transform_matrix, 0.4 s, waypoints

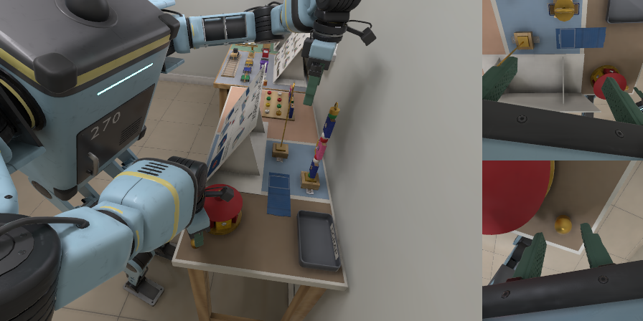R 368 -117 54, 1 0 -100, 76 -65 1, 46. L 541 216 335, 0 0 -100, 0 -100 0, 110. Base. Camera 571 -389 614, -24 69 -68, 93 37 5
right matrix: 0.647 0.763 0.010 0.368 0.763 -0.647 0.004 -0.117 0.010 0.005 -1.000 0.054; gripper: 0.046
left matrix: 1.000 0.000 0.000 0.541 0.000 -1.000 -0.003 0.216 0.000 0.003 -1.000 0.335; gripper: 0.110
base: 0.000 0.000 0.000

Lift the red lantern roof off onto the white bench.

right matrix: 0.782 0.624 0.006 0.378 0.624 -0.782 0.007 -0.051 0.009 -0.002 -1.000 0.121
